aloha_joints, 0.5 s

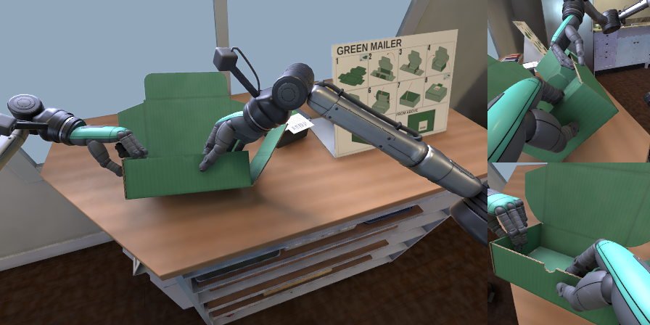R joints 64 31 -60 106 76 -71 69, 421 74 148, -49 54 -68, 87 29 -39, 0, tips 20 40 123, 19 52 125, 5 48 124, -12 45 121, -28 49 109. L joints 36 47 -20 80 118 -96 -45, 429 232 112, -45 -48 -76, -36 87 -34, 3, tips 16 -39 122, 22 -58 125, 9 -57 124, -10 -43 56, -22 -42 51. Torso joints 290. Base. Head 0 42. Camera 117 0 475, 69 0 -73, 0 -100 0
[0.628, 0.823, -0.352, 1.395, 2.059, -1.684, -0.778, 0.04, 0.016, -0.039, 0.122, 0.022, -0.058, 0.125, 0.009, -0.057, 0.124, -0.010, -0.043, 0.056, -0.022, -0.042, 0.051, 1.115, 0.532, -1.046, 1.858, 1.318, -1.240, 1.196, 0.00, 0.020, 0.040, 0.123, 0.019, 0.052, 0.125, 0.005, 0.048, 0.124, -0.012, 0.045, 0.121, -0.028, 0.049, 0.109, 0.290, 0.000, 0.000, 0.000, -0.001, 0.733]

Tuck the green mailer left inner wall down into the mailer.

[0.670, 0.823, -0.332, 1.313, 1.970, -1.689, -1.185, 0.01, 0.019, -0.066, 0.110, 0.020, -0.041, 0.117, 0.005, -0.040, 0.113, -0.010, -0.043, 0.056, -0.021, -0.041, 0.052, 1.002, 0.513, -1.167, 1.998, 0.780, -1.040, 1.406, 0.00, 0.020, 0.063, 0.113, 0.020, 0.038, 0.118, 0.005, 0.040, 0.119, -0.012, 0.045, 0.120, -0.028, 0.050, 0.109, 0.290, 0.000, 0.000, 0.000, -0.002, 0.731]
